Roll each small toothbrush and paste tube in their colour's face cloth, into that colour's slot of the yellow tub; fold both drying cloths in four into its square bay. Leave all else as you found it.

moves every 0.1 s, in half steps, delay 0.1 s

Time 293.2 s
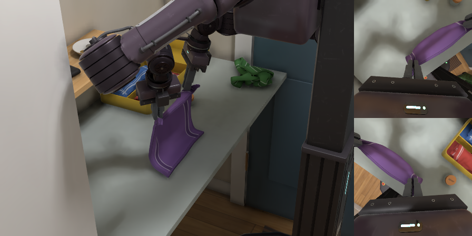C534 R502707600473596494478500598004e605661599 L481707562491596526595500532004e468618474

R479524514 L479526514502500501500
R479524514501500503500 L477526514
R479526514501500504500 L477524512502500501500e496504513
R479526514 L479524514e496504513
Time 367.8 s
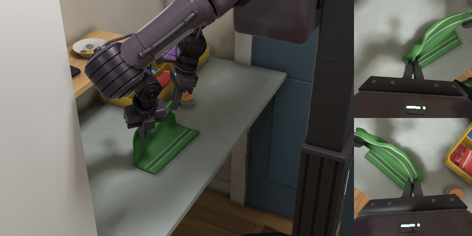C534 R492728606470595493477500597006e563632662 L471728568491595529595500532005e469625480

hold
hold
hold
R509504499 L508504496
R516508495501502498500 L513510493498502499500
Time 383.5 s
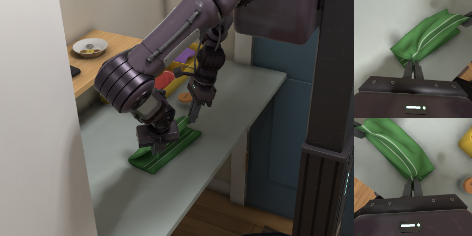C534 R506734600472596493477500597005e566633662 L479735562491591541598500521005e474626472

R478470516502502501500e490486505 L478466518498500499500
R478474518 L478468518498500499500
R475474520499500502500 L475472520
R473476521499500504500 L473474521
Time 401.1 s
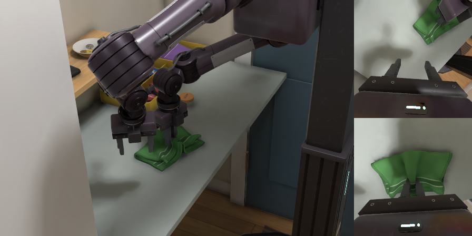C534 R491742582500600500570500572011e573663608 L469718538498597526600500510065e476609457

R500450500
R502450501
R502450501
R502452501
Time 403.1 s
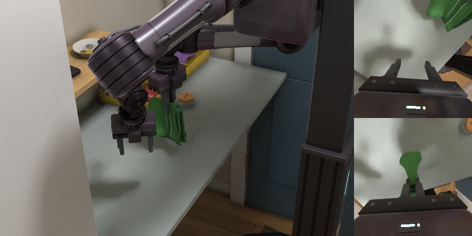C534 R490713581500600500570500572011e578664598 L469718538498597526600500510065e476609457

hold
R505498504
R508498521501504504500
R512496541502510507500
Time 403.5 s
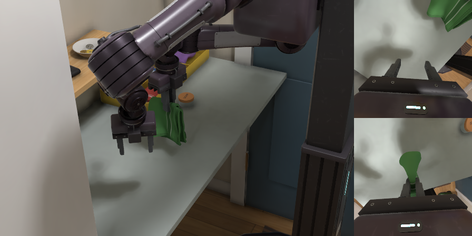C534 R491713583499600501570500571011e579664599 L468718538498597526600500510065e476609457

R519494562501516509500
R523494576501518511500
R521494580503518511500
R521494580503520511500
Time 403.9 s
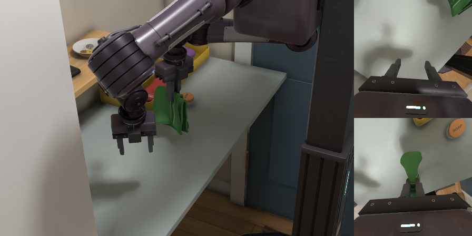C534 R495712599492600502579505561012e588664603 L469718538498597526600500510065e476609457

R521494580503520511500
R521494580503518511500
R523492582503518511500
R523492580503520511500
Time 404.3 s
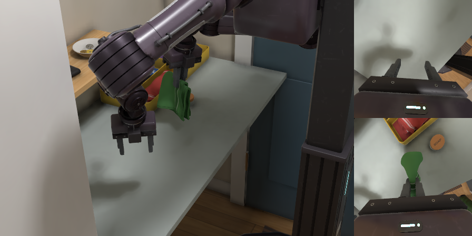C534 R499711617484599506586511549011e596663604 L469718538498597526600500510065e476609457

R521494580503520511500
R521494582503520511500
R523494580503520511500
R523494580503520511500
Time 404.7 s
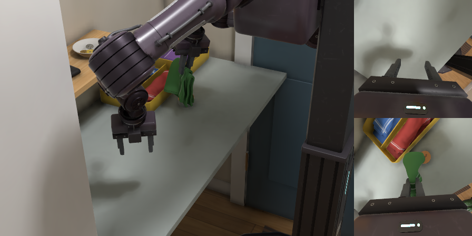C534 R503709635477597510592518536011e601662602 L469718538498597526600500510065e476609457

R521492582503520511500
R519492581503520511500
R513494581502520515500e484502491
R508496584501522517500e473504494
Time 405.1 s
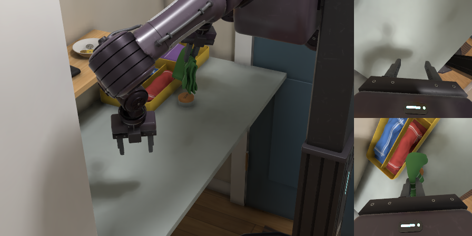C534 R507708653470594515594527522011e599662598 L469718538497597526600500510065e476609457

R503496585499522516500e464504493
R498496581499522518500e457506497
R494496580498524520500
R494496582498524520500
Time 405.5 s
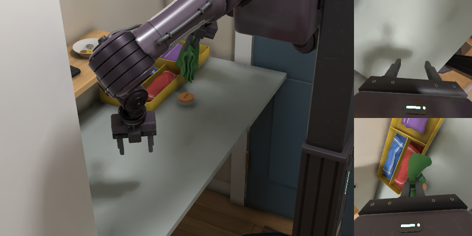C534 R506708671460589520591540505011e589664596 L469718538498597526600500510065e476609457

R494496582498524520500
R492498579498524520500
R492496579498522520500
R494496582498522520500
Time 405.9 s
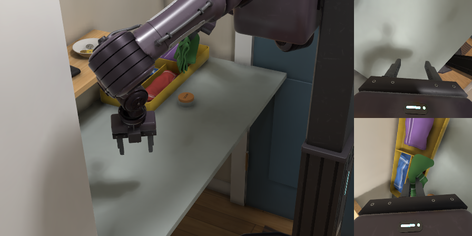C534 R504707689451583526584554488011e579664601 L469718538497597526600500510065e476609457

R494496580498524520500
R494496580498524520497
R492496581498522520500
R489498582499520518500
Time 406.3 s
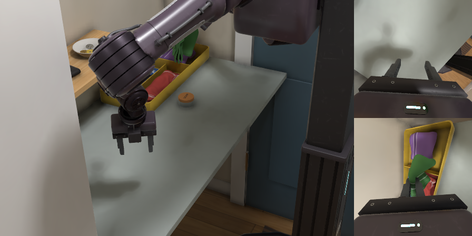C534 R501707707443575533571565473011e571663610 L469718538497597526600500510065e476609457

R482504580500518515500
R475508576498514512500
R468512563500508506500
R466514550
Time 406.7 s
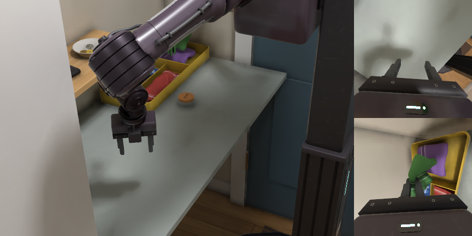C534 R495709724441571539562571466011e565659623 L469718539497597526600500510065e476609457

R472512535
R482508524
R492504512
hold
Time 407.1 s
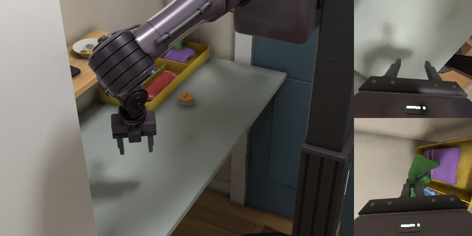C534 R490711730441571539562571466011e563656630 L469718539497597526600500510065e476609457

hold
hold
hold
hold
R501498498499502502500
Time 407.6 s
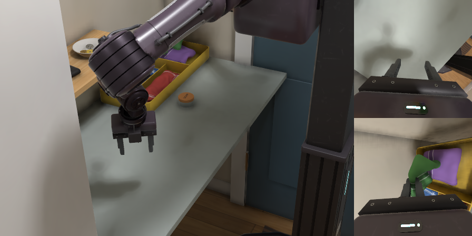C534 R490711730441571539562571466011e563656630 L469718538497597526600500510065e476609457

R501498496
hold
hold
hold
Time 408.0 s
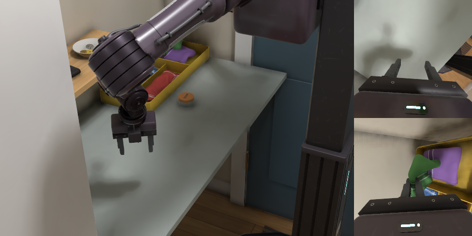C534 R490711730441570539562571466011e563656629 L469718538497597526600500510065e476609457

hold
R495504503
R489508507
R484510512
R479514512
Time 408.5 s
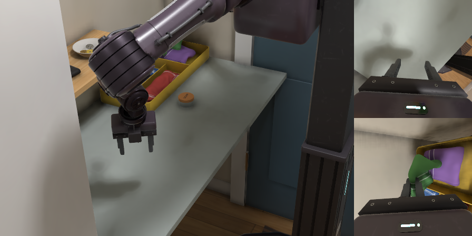C534 R488713731441570539562571466011e561655632 L469718538497597526600500510065e476609457

R481516513
R486516512500500500500
R499516504
R514516494
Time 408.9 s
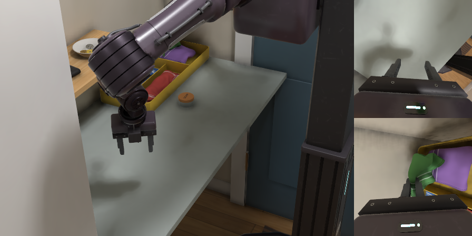C534 R484717734441571539562571466011e559651637 L469718539498597526600500510065e476609457

R524516484
R526514483
R528514484
R528514485
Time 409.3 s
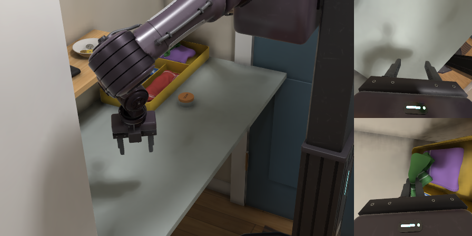C534 R490721731441571539562571466011e562654634 L469718538497597526600500510065e476609457

R525516487
R523516486
R523516486
R525518487
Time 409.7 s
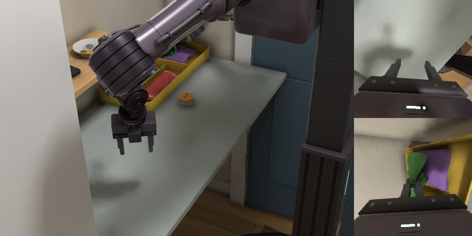C534 R495725728441571539562571466011e565656631 L469718538498597526600500510065e476609457

R523518486
R523520486
R521522488
R518524491
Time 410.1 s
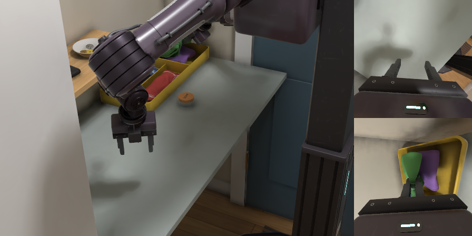C534 R499730725441570539562571466011e568658629 L469718538497597526600500510065e476609457

R518528491
R517528493
R513524493
R511520493
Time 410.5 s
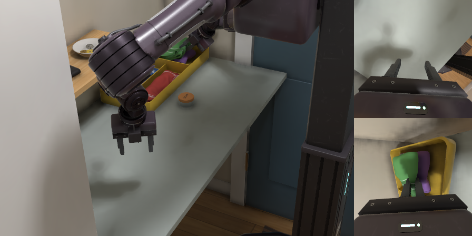C534 R503736724441570539562571466011e569658630 L469718539497597526600500510065e476609457

R509516492
R508512496
hold
hold
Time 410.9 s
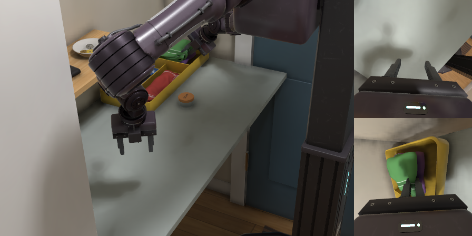C534 R504739723441570539562571466011e570658631 L469718538497597526600500510065e476609457

R503498499
hold
R501498498500500500527
hold
R497494501
R497492501
R497492501
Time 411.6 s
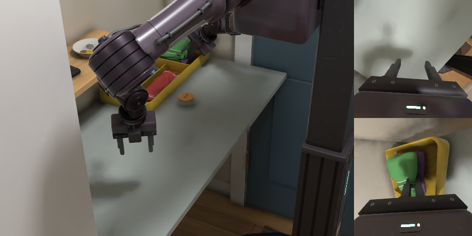C534 R503739723441570539562571466011e569658630 L469718538497597526600500510065e476609457

R497494501
R497492501
hold
R500498500
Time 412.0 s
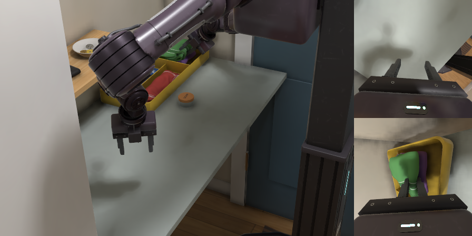C534 R502737724441570539562571466034e569658630 L469718538497597526600500510065e476609457

hold
hold
hold
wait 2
R511486491
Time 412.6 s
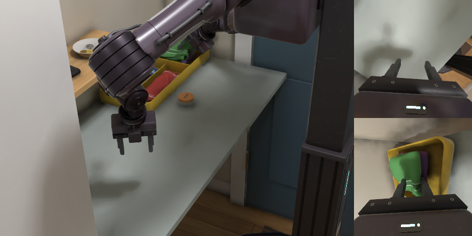C534 R502738724441570539562571466038e569657631 L469718538497597526600500510065e476609457

R522474484
R532464476e527518460
R537456474500500500500
R537456469498500493500
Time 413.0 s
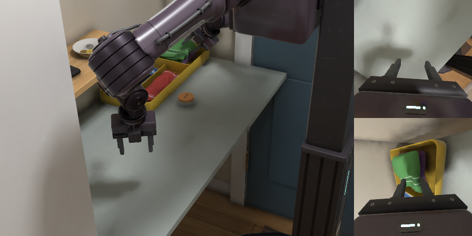C534 R509730720441571539562571466038e574661621 L469718538497597526600500510065e476609457

R534458464498502487500
R531464459496506480500
R531468455496506474500
R528468456496506474500
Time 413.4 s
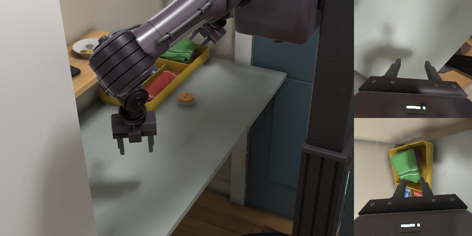C534 R516722711454580539571560462038e579664610 L469718538498597526600500510065e476609457

R525472460494506477500
R520478470495504482500
R515486479498504487500
R509492490498502493500
